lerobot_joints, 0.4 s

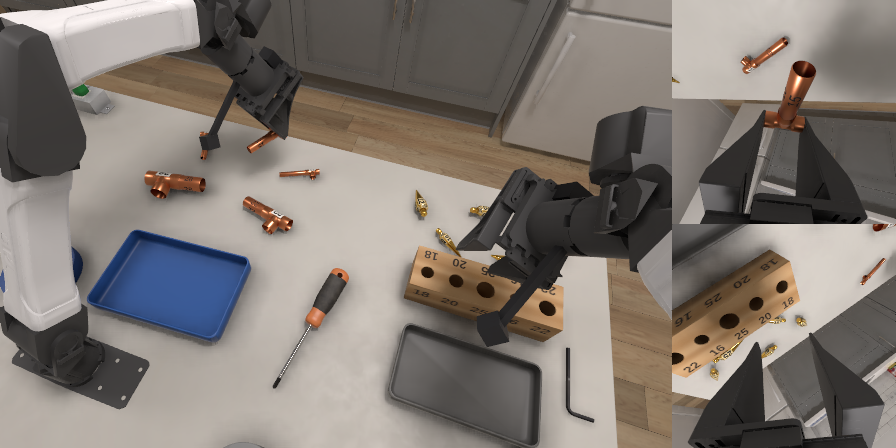R joints 5 -13 114 51 71 22, 334 -202 151, 41 37 -84, 10 89 44, 52. L joints 10 32 73 50 73 -12, 523 177 89, 36 -36 -86, 47 87 -17, 38. Camera 58 -100 579, 52 17 -84, 33 -95 0
{"right_j1.pos": 5.5, "right_j2.pos": -13.2, "right_j3.pos": 114.4, "right_j4.pos": 51.1, "right_j5.pos": 70.8, "right_j6.pos": 21.8, "right_grip.pos": 69, "left_j1.pos": 10.0, "left_j2.pos": 32.2, "left_j3.pos": 72.6, "left_j4.pos": 49.6, "left_j5.pos": 73.0, "left_j6.pos": -12.0, "left_grip.pos": 50}

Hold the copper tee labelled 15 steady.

{"right_j1.pos": 20.1, "right_j2.pos": -16.3, "right_j3.pos": 118.1, "right_j4.pos": 40.6, "right_j5.pos": 71.5, "right_j6.pos": 40.9, "right_grip.pos": 57, "left_j1.pos": 16.9, "left_j2.pos": 24.8, "left_j3.pos": 83.1, "left_j4.pos": 46.9, "left_j5.pos": 69.5, "left_j6.pos": 7.7, "left_grip.pos": 37}
